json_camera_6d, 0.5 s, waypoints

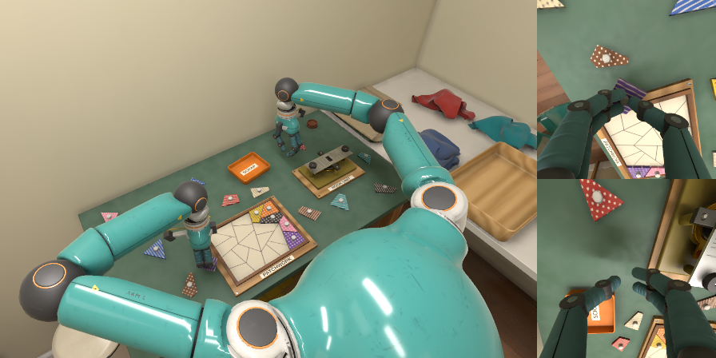R 65 -102 1200, 4 71 70, 74 45 -50, 15, tips 0 -17 145, 12 15 146, -12 16 146. L -167 207 916, 1 72 70, -18 -69 70, 3, tips 0 11 144, 12 -9 146, -12 -11 146. Base. Camera 882, -1 -68 -73
{"right": {"position": [0.065, -0.102, 1.200], "rotation": [0.675, -0.540, 0.502, 0.736, 0.454, -0.502], "gripper": 0.015, "thumb": [0.000, -0.017, 0.145], "index": [0.012, 0.015, 0.146], "middle": [-0.012, 0.016, 0.146]}, "left": {"position": [-0.167, 0.207, 0.916], "rotation": [-0.983, 0.134, -0.125, -0.183, -0.686, 0.705], "gripper": 0.003, "thumb": [0.000, 0.011, 0.144], "index": [0.012, -0.009, 0.146], "middle": [-0.012, -0.011, 0.146]}, "base": [0.000, 0.000, 0.000]}

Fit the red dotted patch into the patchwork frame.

{"right": {"position": [0.107, -0.165, 1.268], "rotation": [0.800, -0.444, 0.402, 0.598, 0.549, -0.584], "gripper": 0.015, "thumb": [0.000, -0.016, 0.145], "index": [0.012, 0.015, 0.146], "middle": [-0.012, 0.015, 0.146]}, "left": {"position": [-0.082, 0.220, 0.918], "rotation": [-0.552, 0.611, -0.567, -0.832, -0.363, 0.419], "gripper": 0.000, "thumb": [0.000, 0.007, 0.143], "index": [0.012, -0.007, 0.145], "middle": [-0.012, -0.007, 0.145]}, "base": [0.000, 0.000, 0.000]}
